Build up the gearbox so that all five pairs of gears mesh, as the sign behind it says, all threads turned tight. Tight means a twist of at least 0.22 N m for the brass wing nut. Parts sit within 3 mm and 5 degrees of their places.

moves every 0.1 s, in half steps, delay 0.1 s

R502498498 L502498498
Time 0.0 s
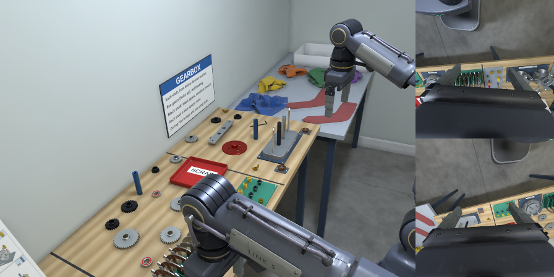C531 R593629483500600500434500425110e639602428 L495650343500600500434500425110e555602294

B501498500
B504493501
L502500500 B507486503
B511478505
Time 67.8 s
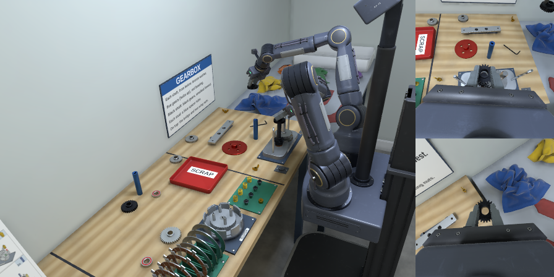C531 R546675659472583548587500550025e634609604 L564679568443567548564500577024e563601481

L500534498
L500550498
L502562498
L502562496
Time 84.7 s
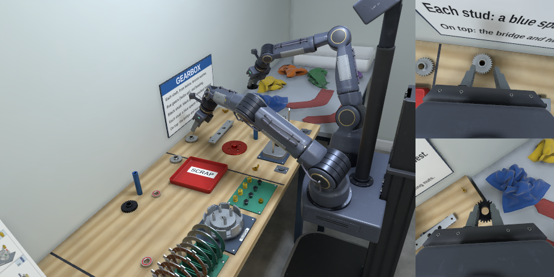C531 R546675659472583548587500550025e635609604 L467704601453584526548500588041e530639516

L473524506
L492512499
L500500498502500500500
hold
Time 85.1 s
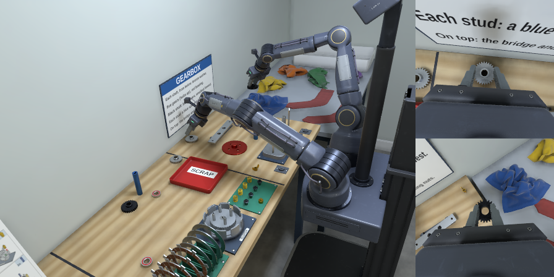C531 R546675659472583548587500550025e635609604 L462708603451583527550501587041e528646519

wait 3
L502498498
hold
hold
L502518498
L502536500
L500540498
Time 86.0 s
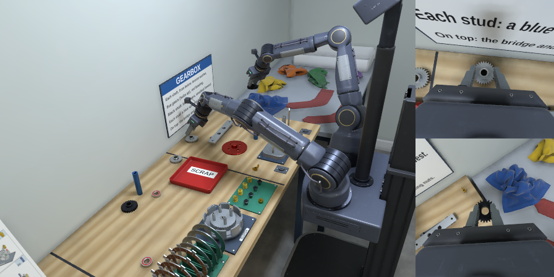C531 R546675659472583548587500550025e635609604 L463710603452583528550500587041e527647519

L500526498
L500512496
L502504498
hold
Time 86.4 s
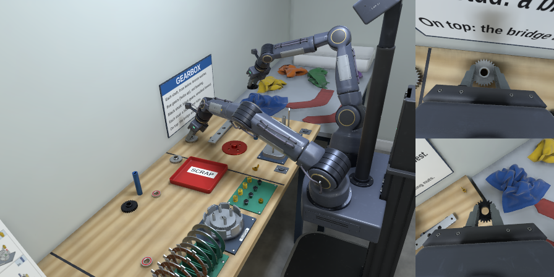C531 R546675659472583548587500550025e635609604 L462715603452583528550500587041e527649519

hold
L502498498500502500460
hold
hold
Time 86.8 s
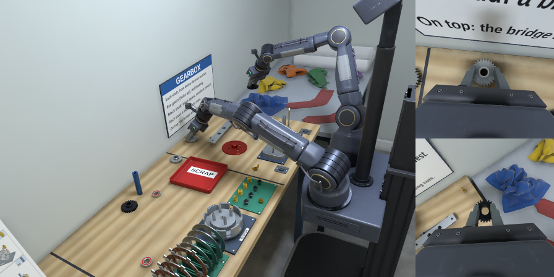C531 R546675659472583548587500550025e635609604 L462716603452583528550500586041e527649519

hold
hold
hold
L502494496
L514476495
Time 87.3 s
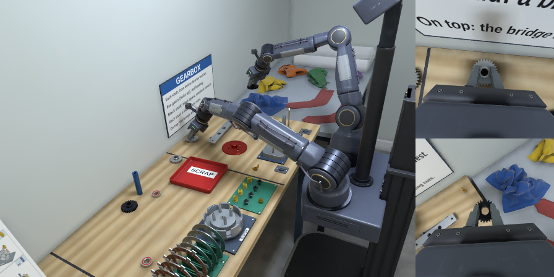C531 R546675659472583548587500550025e635609604 L462716603452583528550500586024e527649519

L531456492502502500500
L559440486502506500500e513438467
L584442478500508500500e519426457
L598444475500508500500e527424458
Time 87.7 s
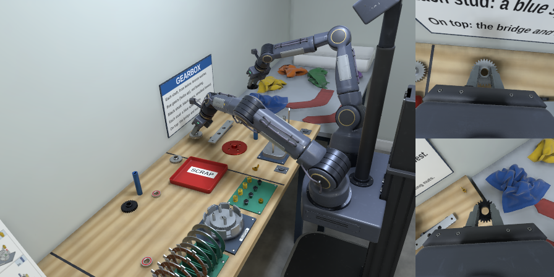C531 R546675659472583548587500550025e635609604 L471708601453583530553500585024e529641515

L602450478500508500500
L606452478500510500500
L606456476500510500500
L606458476500510500500
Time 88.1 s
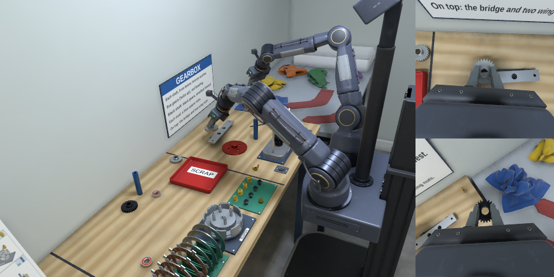C531 R546675659472583548587500550025e635609604 L491698597454583533558500582024e535626507

L606456476500512500500
L606456478498512500500
L606456478500512500500
L606458476500510498500
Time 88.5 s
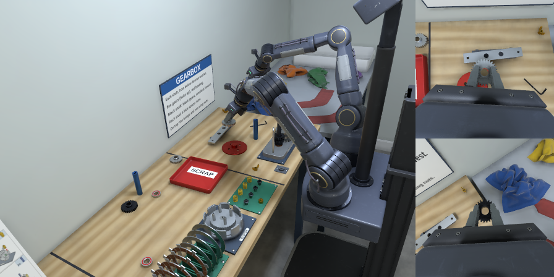C531 R546675659472583548587500550025e635609604 L512690593456583536564501577024e544615499

L606456476500510498500
L606456476500510500500
L604458478500510500500
L608458476500512500500
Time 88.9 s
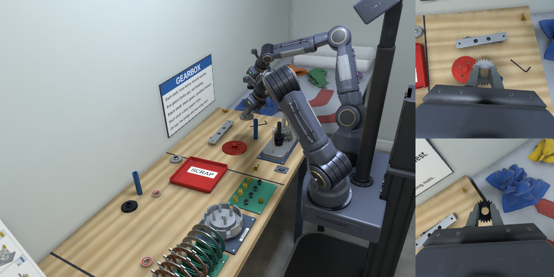C531 R546675659472583548587500550025e635609604 L536680588460583540570500571024e554606490

L606460476500510500500
L606464476500510500500
L606470478500508500500
L604482476500508500500
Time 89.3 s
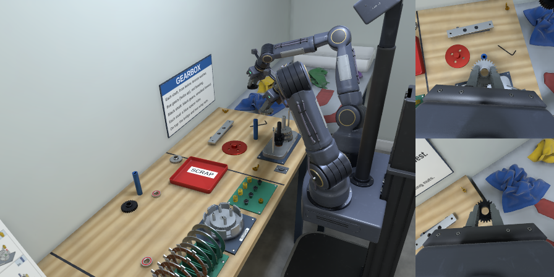C531 R546675659472583548587500550025e635609604 L558673583463583542575500566024e561602486

L594498479500506500500
L563520485
L535532491
L510524495
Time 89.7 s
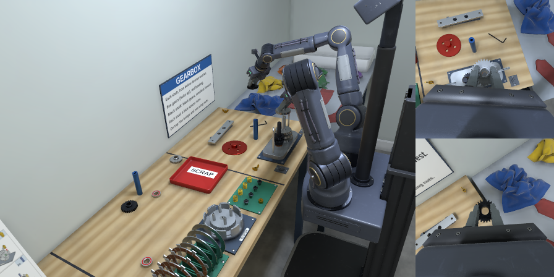C531 R546675659472583548587500550025e634609604 L572676581464583543577500564024e565601487

L504508496
hold
hold
L500500498
L500506498
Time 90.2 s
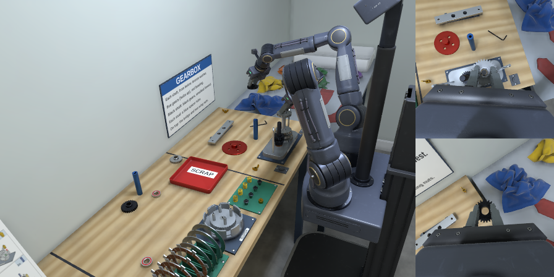C531 R546675659472583548587500550025e634609604 L572678581464583543577500564024e565601488

L500512498
L500516496
L500520496
L502524496
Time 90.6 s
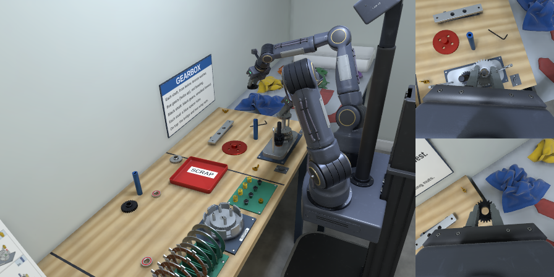C531 R546675659472583548587500550025e635609604 L572681581464583543577500564024e565602489

L502536498
L500546498
L500546496
L502538496
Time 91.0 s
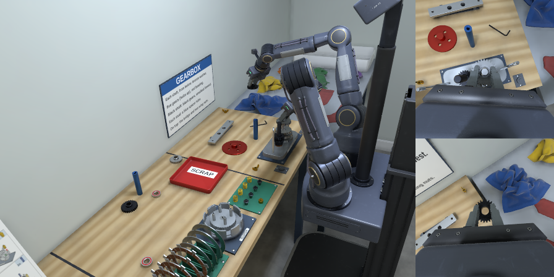C531 R546675659472583548587500550025e635609604 L572689581464583543577500564024e564603492

L502526498
L500516498
hold
hold
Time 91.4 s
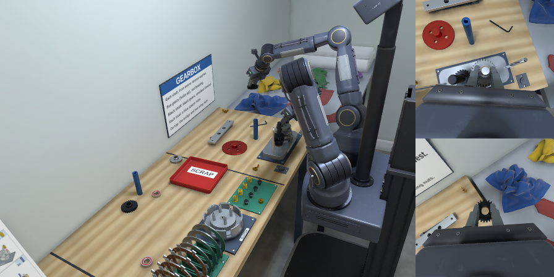C531 R546675659472583548587500550025e635609604 L572694581464583543577500564024e564603496

hold
L502498498500500500517
hold
hold
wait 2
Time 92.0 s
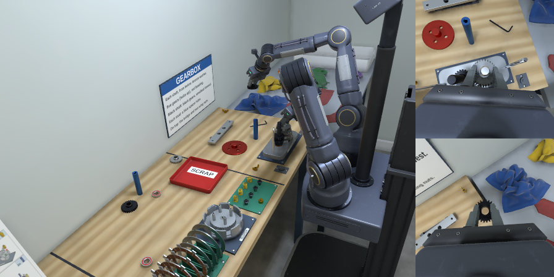C531 R546675659472583548587500550025e635609604 L572694581464583543577500564041e564604496

hold
L500496496
L500474496
L498446496
L488420495500498500500
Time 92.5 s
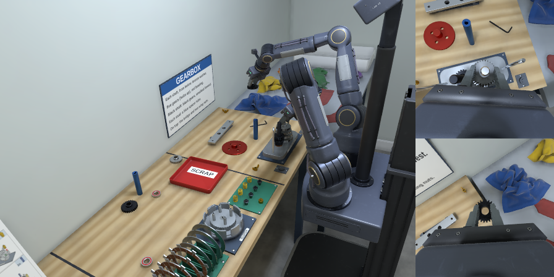C531 R546675659472583548587500550025e634609604 L572691581464583543577500564041e564603495

L470414494498494498500
L437438489498488498500
R500498494 L407478483498484498500
R506496470 L391508480498480498500
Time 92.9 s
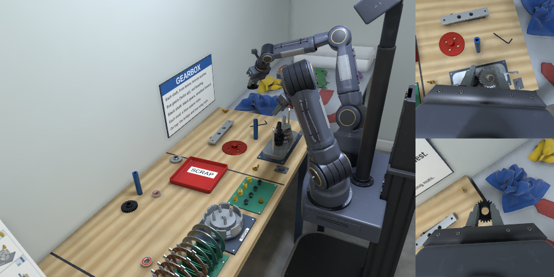C531 R546675659472583548587500550025e634609604 L563678579463584540573500568041e563602486

R512494443 L391520480498480498500
R519492411 L391524480498480498500
R522494393 L389524478496478498500
R525496382 L389524480496476498500
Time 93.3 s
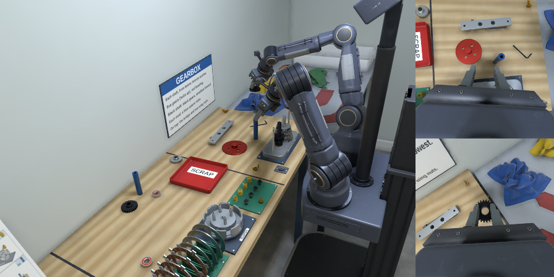C531 R549675643472583549586500550025e640605598 L538682575459585532561500579041e557604484

R525496384 L393524480498476496500
R525494382 L391524480498476496500
R523494385 L393522480498478498500
R523494383 L391522480498476498500
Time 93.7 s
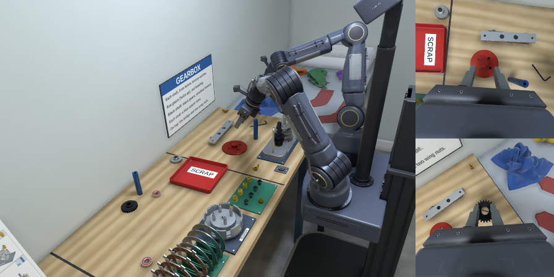C531 R554674620472583549586500550025e646602592 L515688571457587523547500588041e550607486

R523496385 L393522480498476496500
R525496382 L393524480498476496500
R525496386 L395524482498476496500
R525496384 L395524482500476498500
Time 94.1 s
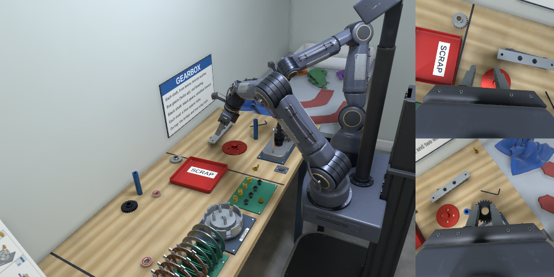C531 R558674600472583549587500550025e647602590 L496692568456589515534500594041e545611488

R525500384 L393522482500478498500
R523504387 L393522480500478498500
R522510397 L391524480498478496500
R516518421 L393524480500480496500
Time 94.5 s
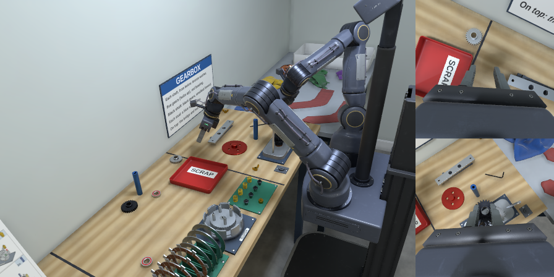C531 R563674575472583549587500550025e641601588 L471698564457590507516500599041e534622495

R512522447 L395524482500480498500
R506516474 L401526482500482498500
L413530485500484498500
L441534489500490498500
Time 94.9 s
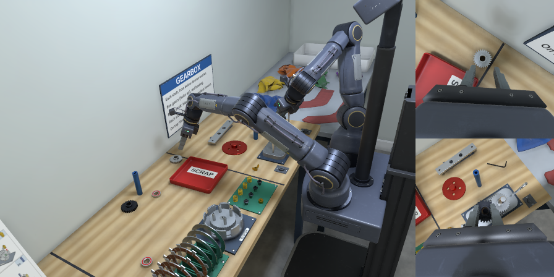C531 R565678568472583549587500550025e636601588 L453703561459591502505500600041e527632500

L466534493500494500500
L488522497
L496506498500498502500
L502498500
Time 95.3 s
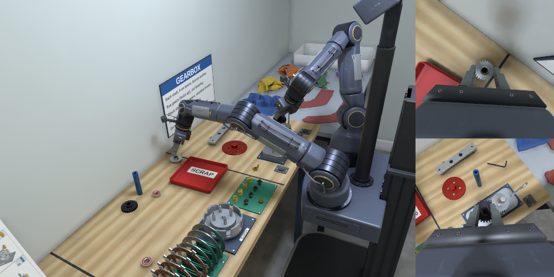C531 R565678568472583548587500550025e636601588 L446709560460592500500500600041e522640503

hold
hold
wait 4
R502504500 L502518500
R502508502 L502536500
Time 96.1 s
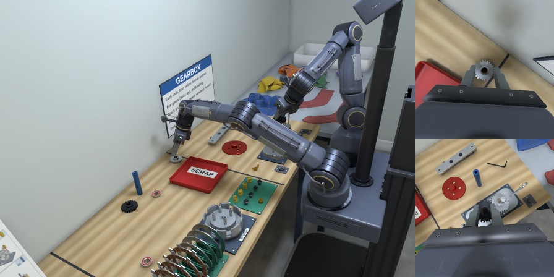C531 R565678568472583548587500550025e636601588 L446709560459591500500500600041e522640503

R500514502 L502542500
R500516500 L502526500
R502520498 L502512500
R504524498
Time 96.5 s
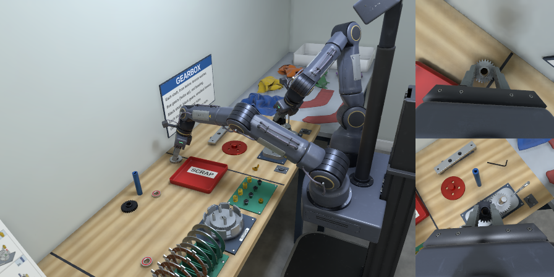C531 R564681568472583548587500550025e634601588 L446716560459591500500500600041e521643504

R502538498
R502548500
R502548500
R502540500
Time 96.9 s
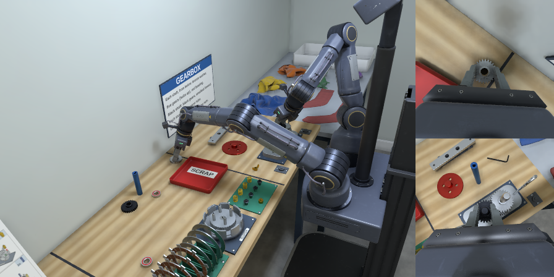C531 R565688568472583548587500550025e630602588 L446716560459591500500500600041e521643504

R502526500
R502516500
R502506500
hold
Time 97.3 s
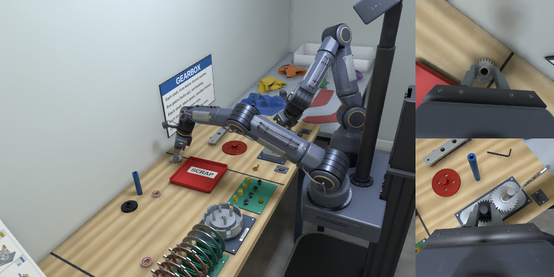C531 R565694568472583548586500550025e625602588 L446716560459591500500500600041e521643504

hold
R502500500500500500512 L502498498500500500460
hold
hold
hold
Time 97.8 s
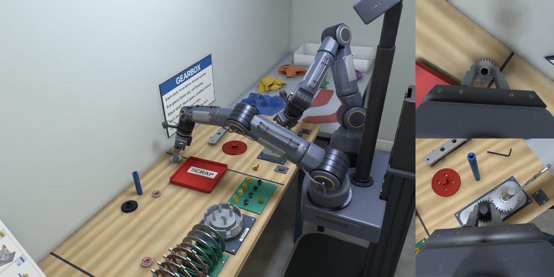C531 R565694568472583548586500550029e625602588 L446716560459591500500500600033e521643504

L502498500
hold
R502484498 L504484500
R502456498 L506458500e503490492
R503428508 L524432504
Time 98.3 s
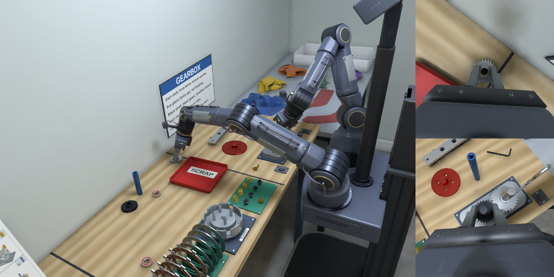C531 R564694568472583548586500550037e626602588 L446716560460592500500500600025e522642504

R506406523498502500500 L554420506
R510414551498506498500 L585430512
R516442583498508498500 L603450514
R518472608496510498500 L611466516
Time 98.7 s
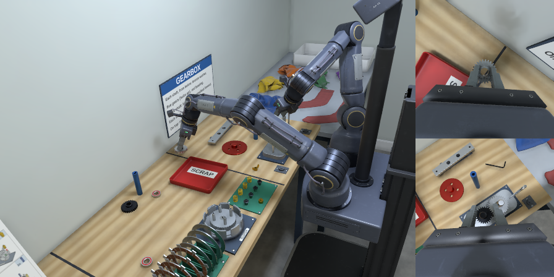C531 R566676576474584548588500548037e645601588 L458701562459591500500500600025e529629499

R519488614496512498500 L611472516
R517494614496512498500 L611472516
R517496614496512498500 L611472514
R519494618494512500500 L615470515
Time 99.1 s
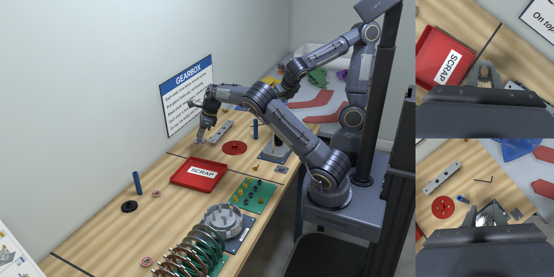C531 R569674599479586547591500541037e656601586 L481695565459591500500500600025e539618497

R519494614496512500500 L613472515
R519494618496514498500 L615472517
R519496614496514498500 L613472517
R519496616494514498500 L613470517
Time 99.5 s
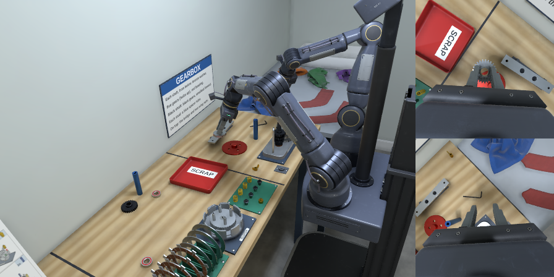C531 R572673620484588545594500534037e657601585 L501690568459591500500500600025e545613496

R519494614494512500500 L613470515
R518496612496512500500 L611470514
R519494616496512500500 L613472517
R518494612496512498500 L611472516
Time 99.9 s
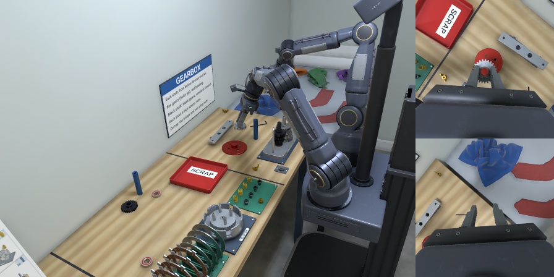C531 R576672644489590542597500525037e653602589 L524684572459591500500500600025e554608497

R518494610496510500500 L613470515
R515496593498508500500 L615470515
R513496569500506500500 L611472514
R507496541 L609474514
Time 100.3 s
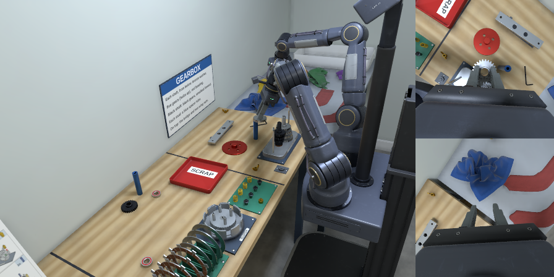C531 R579672666492591540598500518037e646604596 L547679576459591500500500600025e562606500

L603480512
R500496502500500500500 L590492509
L560512507
L530518502
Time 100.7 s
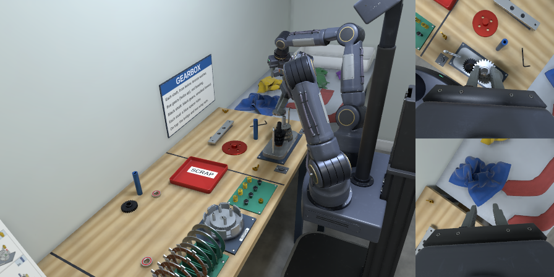C531 R580671672493591540599500517037e644605599 L568675579459591500500500600025e569605505

L512512499
R500498496
hold
hold
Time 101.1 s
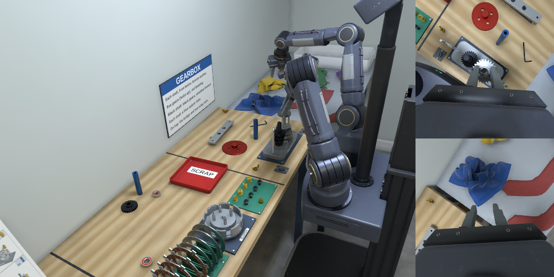C531 R580671672493591540599500517037e643605599 L572678579459591500500500600025e571606507

hold
R500498496
R500496494
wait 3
L498502498
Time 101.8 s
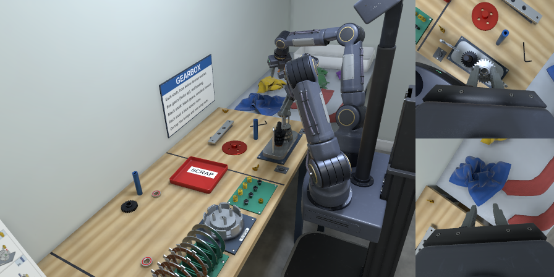C531 R580671672493591540599500517037e644605598 L572678579459591500500500600025e571606507

L498506498
L498510498
L500514496
L500522496
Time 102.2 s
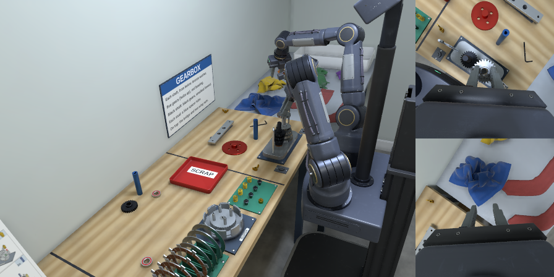C531 R580671672493591540599500517037e644605598 L571680579459591500500500600025e570606508

L500528498502500500500
L500536498
L500538498
L500530498
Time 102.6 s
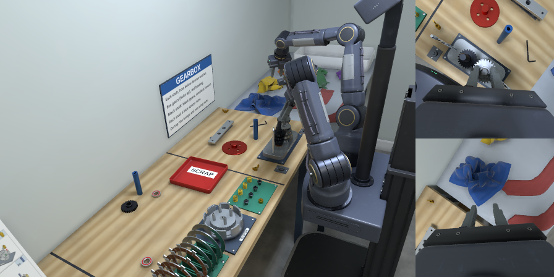C531 R580671672493591540599500517037e644605598 L571687579459591500500500600025e570607509

L500518498
hold
L500502498
hold
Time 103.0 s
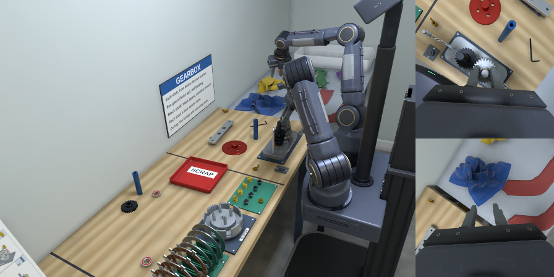C531 R580671672493591540599500517037e644605599 L571690579460591500500500600025e570608511

hold
hold
L500498498500500500517
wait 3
R498498494 L500494496
